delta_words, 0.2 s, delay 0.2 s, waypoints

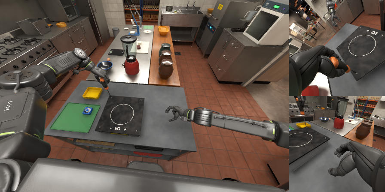R 152 547 275, -52 85 -7, -15 -1 99, 44, tips 12 11 104, 20 67 105, 5 68 105, -8 34 55, -18 33 50. L -276 461 481, 0 100 0, -99 0 14, 26, tips 13 -18 105, 20 -57 106, 6 -57 105, -9 -36 47, -18 -35 43. Base. Head 6 52. Camera 720, 0 78 62, 100 0 0

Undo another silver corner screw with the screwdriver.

R right 0 tipaway 0 open 1t500500500i500500500m500500500r500500500l500500500 L left 1 down 3 away 1 tipaway 0 close 14t502479495i498511496m499510496r501502500l501501501 B500500500
